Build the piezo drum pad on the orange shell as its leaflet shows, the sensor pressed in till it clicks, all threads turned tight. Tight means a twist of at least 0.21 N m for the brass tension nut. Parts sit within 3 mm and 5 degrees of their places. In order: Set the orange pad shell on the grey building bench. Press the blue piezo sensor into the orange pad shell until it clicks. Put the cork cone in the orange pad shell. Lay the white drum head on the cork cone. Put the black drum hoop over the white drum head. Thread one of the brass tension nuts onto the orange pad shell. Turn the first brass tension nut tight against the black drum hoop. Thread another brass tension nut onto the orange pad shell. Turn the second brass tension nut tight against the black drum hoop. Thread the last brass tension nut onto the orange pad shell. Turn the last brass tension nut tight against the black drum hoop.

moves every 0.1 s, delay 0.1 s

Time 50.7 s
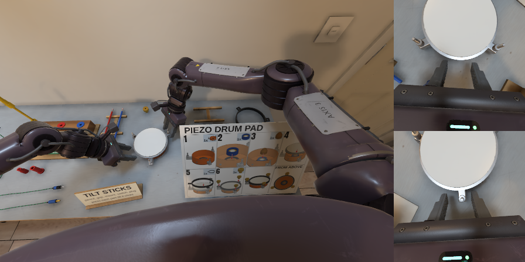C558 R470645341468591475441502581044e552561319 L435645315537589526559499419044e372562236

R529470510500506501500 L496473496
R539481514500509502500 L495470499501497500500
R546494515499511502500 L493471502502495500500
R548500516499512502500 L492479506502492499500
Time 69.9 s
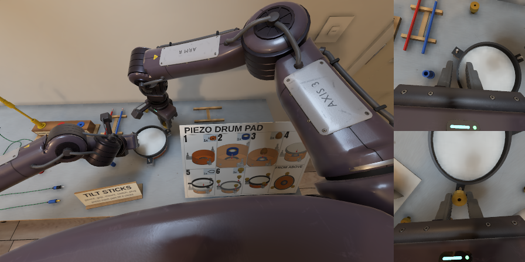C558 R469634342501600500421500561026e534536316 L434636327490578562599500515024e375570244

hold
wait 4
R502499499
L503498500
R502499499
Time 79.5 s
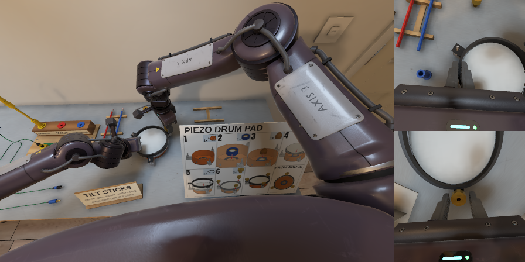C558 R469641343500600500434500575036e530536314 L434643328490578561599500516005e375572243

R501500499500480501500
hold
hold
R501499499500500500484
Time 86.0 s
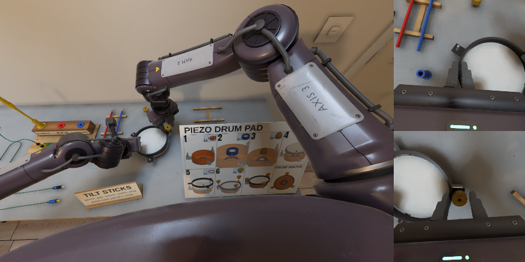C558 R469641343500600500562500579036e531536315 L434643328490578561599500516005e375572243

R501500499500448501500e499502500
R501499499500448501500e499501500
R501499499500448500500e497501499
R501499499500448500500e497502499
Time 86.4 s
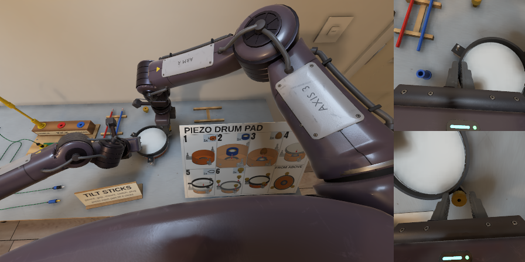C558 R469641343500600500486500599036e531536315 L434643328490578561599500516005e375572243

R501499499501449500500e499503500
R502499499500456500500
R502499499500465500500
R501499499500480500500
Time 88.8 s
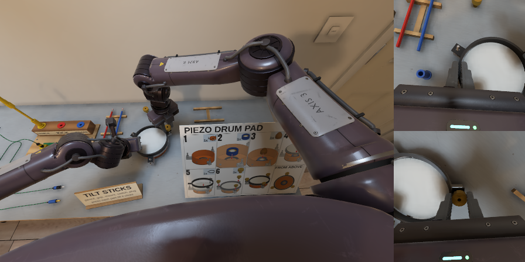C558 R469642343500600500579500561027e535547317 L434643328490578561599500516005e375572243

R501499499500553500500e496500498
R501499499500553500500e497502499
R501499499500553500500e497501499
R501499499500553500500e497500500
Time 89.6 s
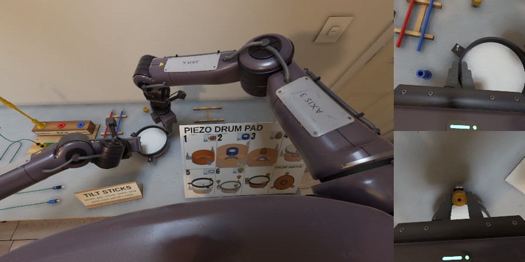C558 R469642343500600500555500417027e534547317 L434643328490578561599500516005e375572243

R501499498499553500500e498501501
R501498498500554500500e498501500
R501498498500554500500e498501500
R501499499499553500500e497501500
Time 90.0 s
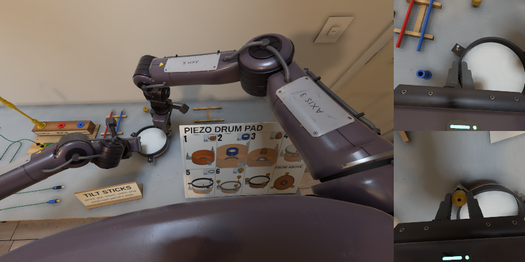C558 R469642343500600500477500403027e534547317 L434643328490578561599500516005e375572243

R501499499499553500500e497501500
R501498499500553500500e498502500
R501498499500551500510e498502500
R501499499500539501509
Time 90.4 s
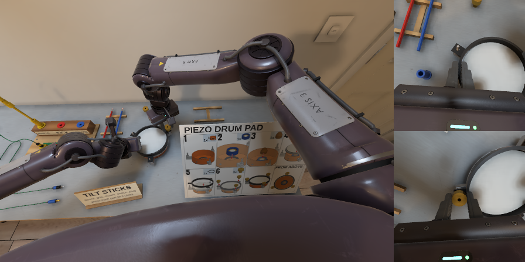C558 R469641343500600500413500450027e534547317 L434642328490578561599500516005e375572243

R501499498500525501500
R502498498500513500500
hold
hold
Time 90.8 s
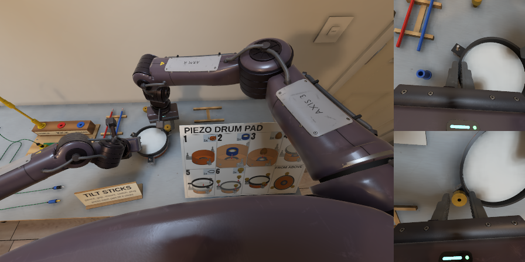C558 R469641343500600500402500481036e535549317 L434643328490578561599500516005e375572243

hold
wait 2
R501499500500492500500
R501499500500481500500
R501499500500467501500
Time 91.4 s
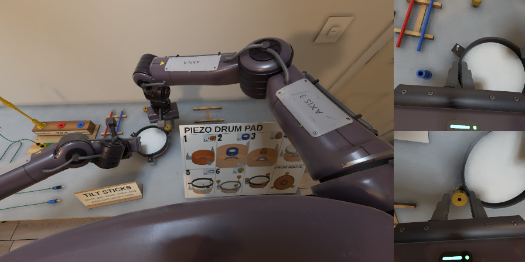C558 R469641343500600500404500472036e535549317 L434643328490578561599500516005e375572243

R501500499500456501500e494489497
R501499499500451500500
R501499499501449500500
R501499499501449500500e492486496
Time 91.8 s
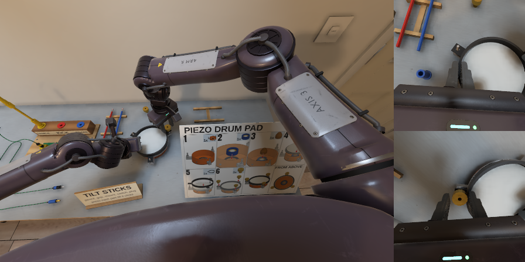C558 R469641343500600500442499418036e533544317 L434643328490578561599500516005e375572243

R502499499500449500500
R501499499500450500500
R501500499500450501500
R502499499500449501500e496497498
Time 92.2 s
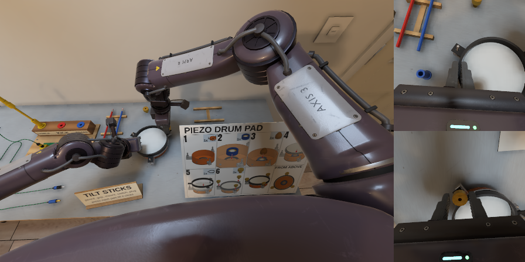C558 R469642344500600500517500401036e531538315 L434643328490578561599500516005e375572243

R502499499501449500500e497501499
R501499499501450500500e497501499
R501499499500450500500e498504500
R501499499500449500500e500506501
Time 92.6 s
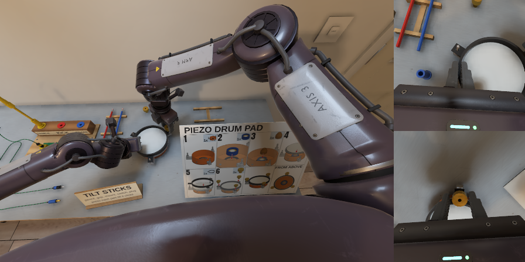C558 R469641343500600500581500442036e530536315 L434643328490578561599500516005e375572243

R501499499500449501500e499502500
R501499499500450501500e497500499
R502499499501449500500e497500499
R502499499501449500500e496502499
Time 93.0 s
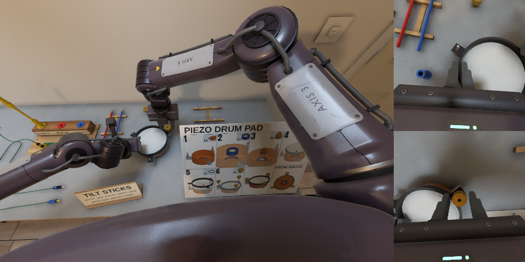C558 R469641343500600499599500516036e531537315 L434643328490578561599500516005e375572243

R501499499500450500500e497501499
R501499499500449501500e497500499
R501500499500449501500e499502500
R501500499500450500500e498504500
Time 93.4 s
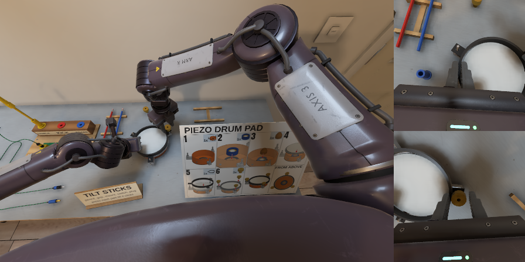C558 R469641343500600500558501581036e531536315 L434643328490578561599500516005e375572243

R501499499501450500500e498504500
R501499499500449500500e500502500
R502499499500449500500e498500499
R501499499500449500500e498500499
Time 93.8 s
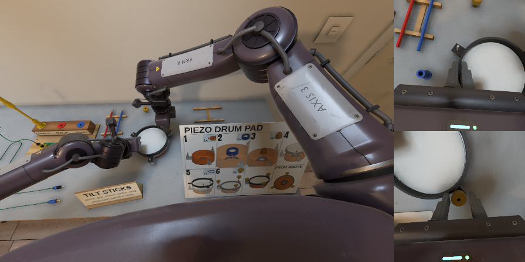C558 R469642344500600500484500599036e531537315 L434643328490578561599500516005e375572243

R501499498500450500500e497501499
R501499499500457500500
R501499499500466501500
R501499499500480501500
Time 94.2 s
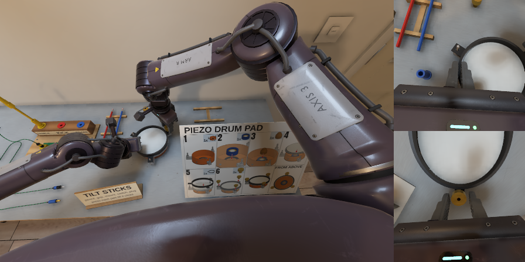C558 R469641343500600500424500565036e530535314 L434643328490578561599500516005e375572243

hold
hold
R502500499500500500484
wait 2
R501499498
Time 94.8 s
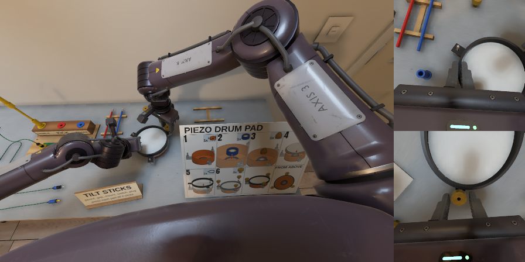C558 R469641344500600500417500556036e530534314 L434643328490578561599500516005e375572243

hold
hold
R501499499500504500500
R501499499500523500492
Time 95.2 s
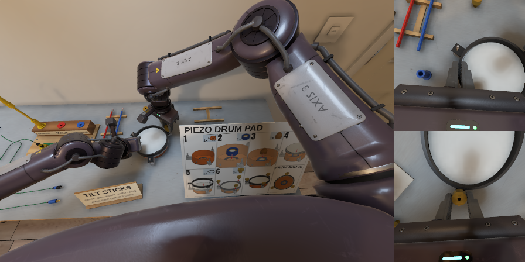C558 R469641343500600500417500556027e530534314 L434643328490578561599500516005e375572243

R501499499500543500500
R501499499500552500500
R500499499500553500500
R500499499500553500500
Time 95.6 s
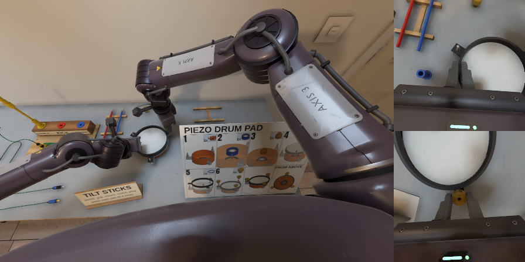C558 R469642343500600500459500591027e532538315 L434643328490578561599500516005e375572243

R501499499500553500500
R501499499499554500500
R501499499499554500500
R501499499500553500500e499509500
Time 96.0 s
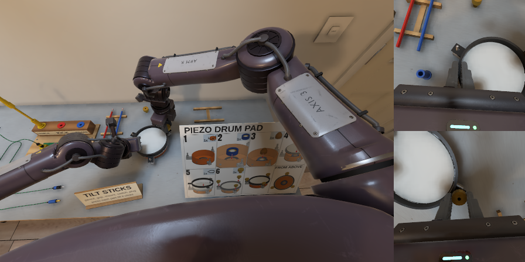C558 R469642343500600500548500588027e534547317 L434643328490578561599500516005e375572243

R502499499500553500500e499500501
R502499499500553500500e498500500
R502499499500553500500e499502501
R502499499500554500500e498500500
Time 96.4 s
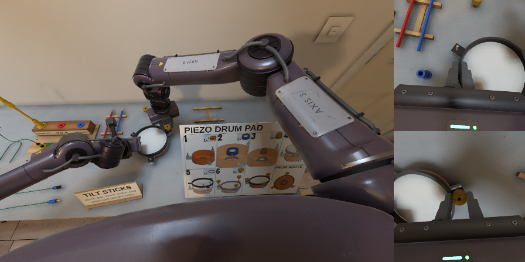C558 R469642343500600500594500534027e534547317 L434643328490578561599500516005e376572243

R502498499500554500500e498500500
R502498499500553500500e498501499
R501498499500553500500e497501499
R501498499500553500500e497501499
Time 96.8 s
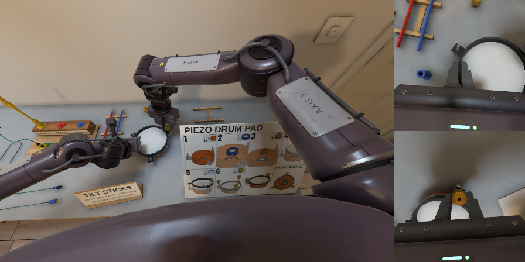C558 R469642343500600500589500454027e535547317 L434643328490578561599500516005e375572243

R502498499500553500500e498501499
R502498499500554500500e497498499
R502498499499554500500e497498500
R502498499499553500500e498502500
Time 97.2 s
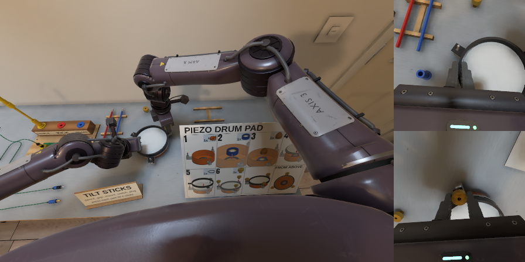C558 R469642343500600500527500404027e535547317 L434643328490578561599500516005e375572243

R501498499499553500500e497502500
R501498498499554500500e497500500
R501498498499553500500e497501500
R501498498499553500500e497500500
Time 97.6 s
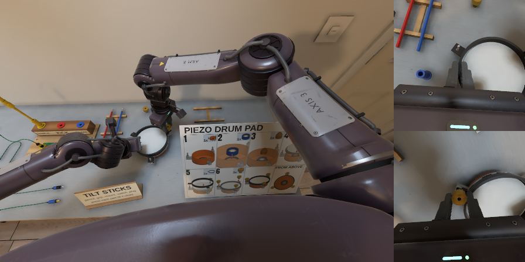C558 R469642343500600500448500415027e535547317 L434643328490578561599500516005e375572243

R501498498499551500510
R501498498500539500509
R501499498500525501500
R501499499499512501500
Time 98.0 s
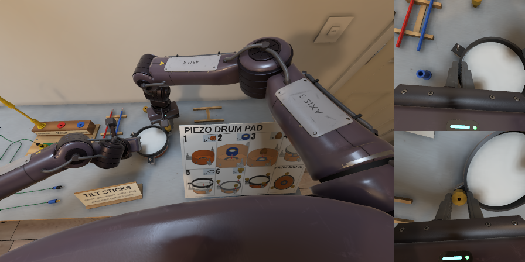C558 R469642343500600500404500471027e535549317 L434643328490578561599500516005e375572243

hold
R501499499500500500500
hold
hold
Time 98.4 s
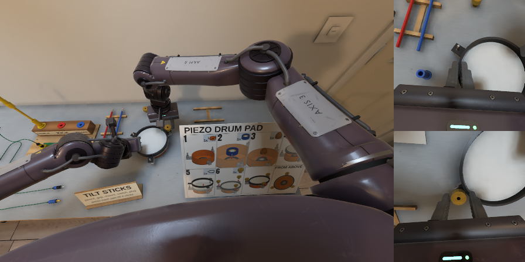C558 R469641343500600499402500481036e535550317 L434643328490578561599500516005e375572243

hold
R503499498500492500500
R503499498500482500500e497492499
R502499499500468500500
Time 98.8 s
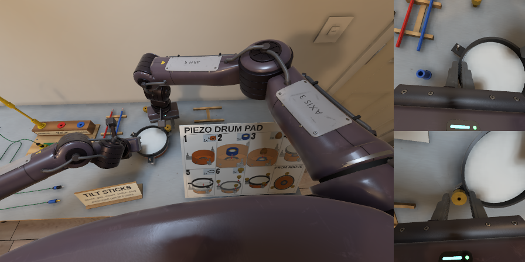C558 R470642343500600499404500472036e535550317 L434643328490578561599500516005e375572243

R501499499501455501500
R501499498501450501500
R502499499500450500500
R501499499500450500500e492485496
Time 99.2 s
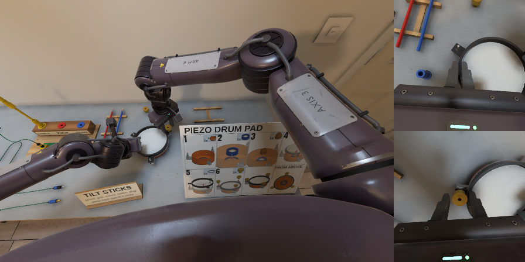C558 R470642343499600500443499418036e535545317 L434643328490578561599500516005e375572243

R501499499500449500500
R501499499501449500500
R501499499501450501500
R502499499500450500500e494495497
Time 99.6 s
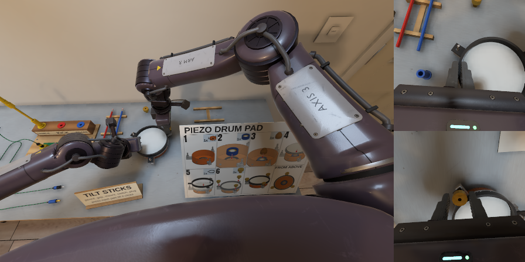C558 R470642343500600500526500404036e532537315 L434643328490578561599500516005e375572243

R501499499500449500500e497501499
R501499499500449500500e499503500
R501499499500450500500e499503500
R501499499501450501500
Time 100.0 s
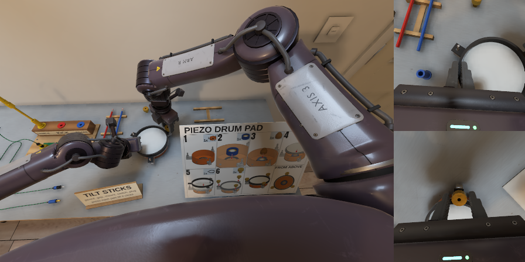C558 R470641343500600499582500442036e531537315 L434643328490578561599500516005e375572243

R501500499501449501500e497499499
R501499499500449500500e499503500
R502500499500450500500e498504500
R501499499500449500500e499503500
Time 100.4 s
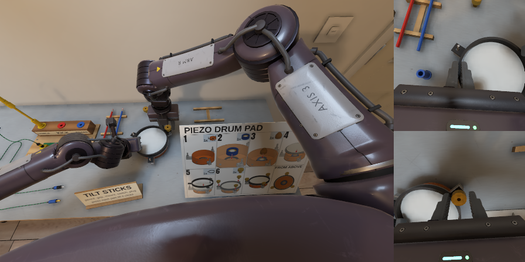C558 R470642343500600499599500516036e531536315 L434643328490578561599500516005e375572243

R501499499500449500500e499503500
R501499499500450501500e497500499
R501499499501450501500e497500499
R501499499501449500500e499503500
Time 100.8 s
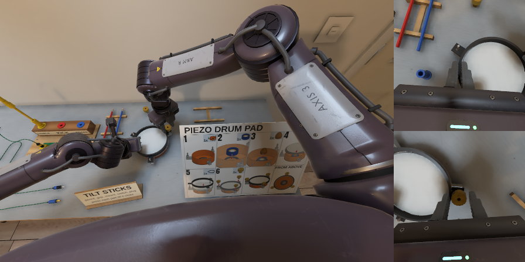C558 R470642343500600499559501581036e531536315 L434643328490578561599500516005e375572243

R502499499500449500500
R501499499500449500500e498499499
R501499499500449500500e498504500
R502500499500450500500e498504500
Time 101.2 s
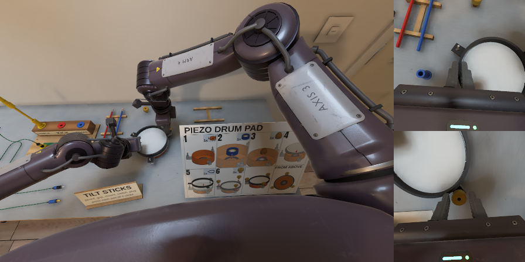C558 R470641343500600500484500599036e531536315 L434643328490578561599500516005e375572243

R501500499500450501500e499502500
R501499499500456501500e498503500
R501499499500466500500
R501499499500481500500
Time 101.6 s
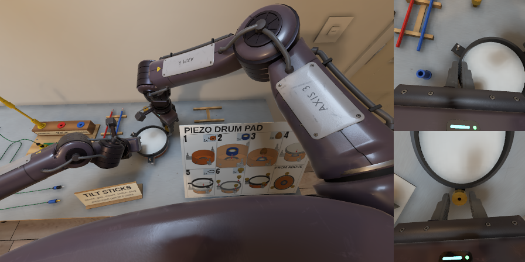C558 R470642343500600499424500565036e531536315 L434643328490578561599500516005e375572243

R501499499500493500500
hold
R501499499501501500476
hold
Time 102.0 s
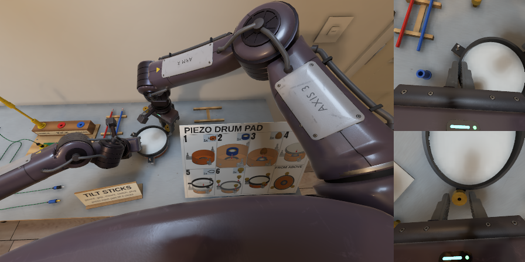C558 R470642343500600499417500556036e530535314 L434643328490578561599500516005e375572243

R501499499500500500500
hold
hold
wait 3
R502499499500522500500
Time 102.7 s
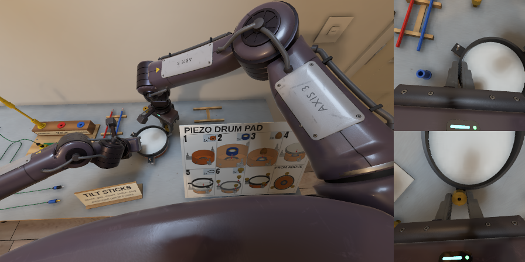C558 R470641343500600500417500556027e530535314 L434643328490578561599500516005e375572243

R501499499500544500500
R501499499500551500500
R501499499500551500500
R501499499500551500500
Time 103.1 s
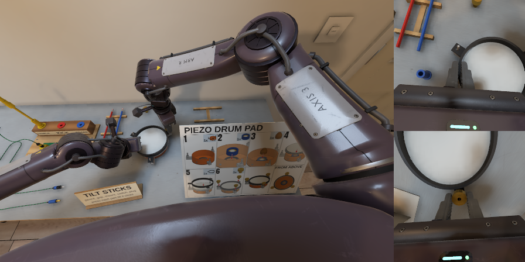C558 R470642343500600500457500590027e532539316 L434643328490578561599500516005e375572243

R501499499500551501500
R502499498500551501500
R502499499500552500500
R501499499499552500500e498506501
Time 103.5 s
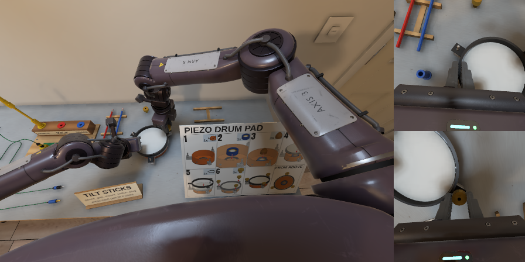C558 R470642343500600500534500594027e535546317 L434643328490578562599500516005e375572243

R501499499499551500500e496498500
R501499499500551500500e497500499
R501499499500551500500e498502500
R502499499500551500500e498502499
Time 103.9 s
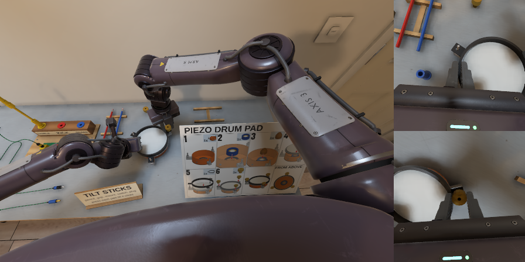C558 R470642343500600500591500542027e535547317 L434643328490578562599500516005e375572243

R502499499500552500500e498499500
R502499499500552500500e498500500
R502498499500551500500e498501499
R502498499500551500500e498501499
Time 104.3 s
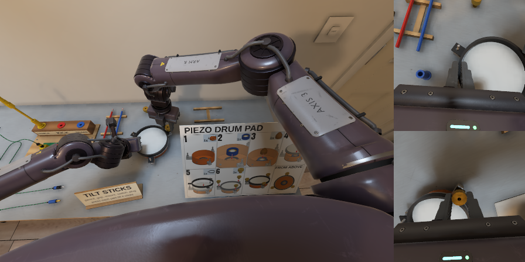C558 R470642343499600500594500465027e535547317 L434643328490578562599500516005e375572243

R502498499500552500500e497499499
R502498499500552500500e495500499 Le500499502
R502499499500552499500e495503498
R502499498500552499500e496502499
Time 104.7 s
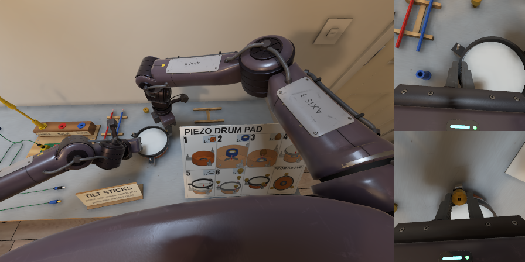C558 R470643343499600500542500409027e535548317 L434644328490578561599500515005e375572243

R501498499500552500500e497500499
R502498499500552500500e498501500
R502498499500551500500e497499499
R502499499500547500500
